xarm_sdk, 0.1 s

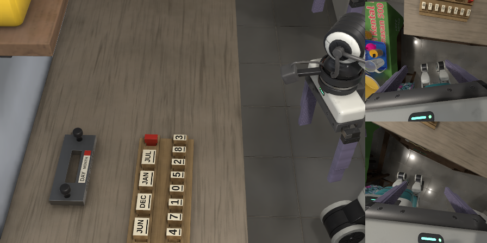R 296 -226 323, 0 0 -100, 0 -100 0, 128. L 437 60 288, 0 0 -100, 0 -100 0, 128. Base. Camera 819 614 1072, -14 -65 -75, -97 23 -2
right.set_servo_cartesian([296.0, -226.0, 322.9, -179.9, -0.2, 0.0])
right.set_gripper_position(850)
left.set_servo_cartesian([436.6, 60.3, 287.9, 180.0, 0.0, 0.1])
left.set_gripper_position(850)
base.move(0.0, 0.0, 0.0)

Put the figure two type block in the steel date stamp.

pass
